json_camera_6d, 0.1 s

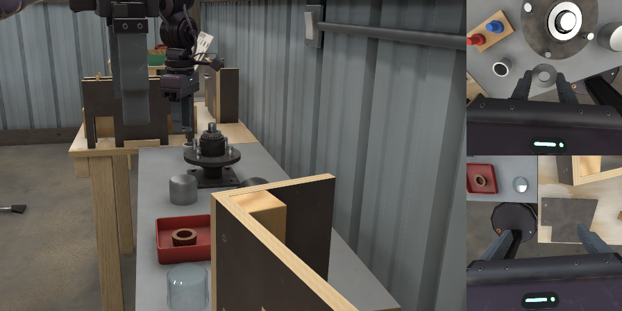R -98 -55 430, -1 95 31, 31 30 -90, 110. L -119 -71 1064, -1 95 31, -31 30 -90, 41. Base. Camera 382, 1 -95 -31
{"right": {"position": [-0.098, -0.055, 0.430], "rotation": [0.952, -0.086, 0.294, 0.306, 0.297, -0.904], "gripper": 0.110}, "left": {"position": [-0.119, -0.071, 1.064], "rotation": [0.950, 0.103, -0.294, -0.311, 0.295, -0.903], "gripper": 0.041}, "base": [0.000, 0.000, 0.000]}

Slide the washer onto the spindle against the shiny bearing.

{"right": {"position": [-0.099, -0.055, 0.430], "rotation": [0.952, -0.086, 0.294, 0.306, 0.298, -0.904], "gripper": 0.110}, "left": {"position": [-0.090, -0.093, 1.038], "rotation": [0.963, 0.091, -0.254, -0.269, 0.299, -0.916], "gripper": 0.032}, "base": [0.000, 0.000, 0.000]}
